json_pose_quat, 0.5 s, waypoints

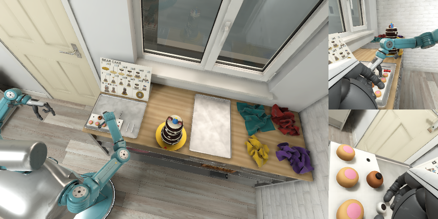R 574 29 26, -1 0 -100, 51 86 0, 15, tips 17 26 107, 17 68 107, 7 44 74. L 363 293 220, -37 -55 -75, -72 68 -14, 44, tips 15 -6 124, 15 -87 126, 6 -44 75. Base. Camera 195 -552 1263, 47 15 -87, 42 -91 7
{"right": {"position": [0.574, 0.029, 0.026], "rotation": [0.004, -0.266, -0.964, 0.000], "gripper": 0.015, "thumb": [0.017, 0.026, 0.107], "index": [0.017, 0.068, 0.107], "middle": [0.007, 0.044, 0.074]}, "left": {"position": [0.363, 0.293, 0.220], "rotation": [0.292, 0.346, -0.869, 0.197], "gripper": 0.044, "thumb": [0.015, -0.006, 0.124], "index": [0.015, -0.087, 0.126], "middle": [0.006, -0.044, 0.075]}, "base": [0.000, 0.000, 0.000]}

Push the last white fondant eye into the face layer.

{"right": {"position": [0.573, 0.028, 0.025], "rotation": [0.004, -0.266, -0.964, 0.002], "gripper": 0.006, "thumb": [0.018, 0.031, 0.107], "index": [0.018, 0.059, 0.108]}, "left": {"position": [0.364, 0.293, 0.220], "thumb": [0.015, -0.006, 0.125], "index": [0.015, -0.087, 0.125]}}
